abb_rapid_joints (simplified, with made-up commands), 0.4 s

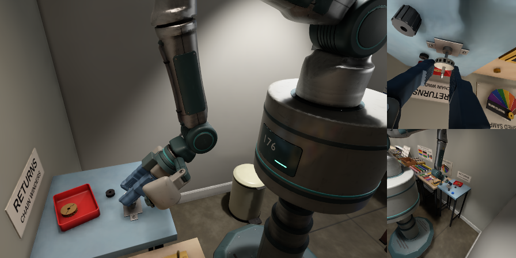R joints 9 66 127 -4 -62 4, 558 -73 55, 75 -7 -66, 14 99 6, 37. Torso joints 247. Base. Camera 580 373 496, -36 -80 -49, -92 40 3
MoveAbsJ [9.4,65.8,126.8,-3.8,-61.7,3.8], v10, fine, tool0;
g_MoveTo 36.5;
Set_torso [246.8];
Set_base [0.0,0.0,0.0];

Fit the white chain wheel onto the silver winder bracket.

MoveAbsJ [9.5,69.5,124.4,-3.8,-62.9,3.7], v60, fine, tool0;
g_MoveTo 30.6;
